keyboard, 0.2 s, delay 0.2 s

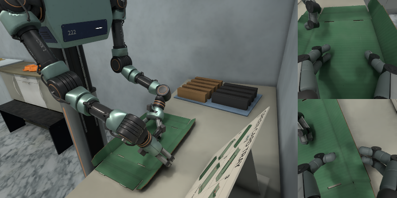R 6 518 567, 38 84 38, 61 8 -79, 48, tips 0 -32 130, 12 31 130, -12 36 132. L -59 526 708, -42 59 -69, -81 9 58, 77, tips 0 48 145, 12 -46 146, -12 -47 147. Base. Camera 547, -4 43 90, 100 9 0

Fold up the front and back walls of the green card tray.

R> a14 r4 w9 i1 l1 x13 middle 0 -3 -1 L> x15 thumb 0 -1 -1
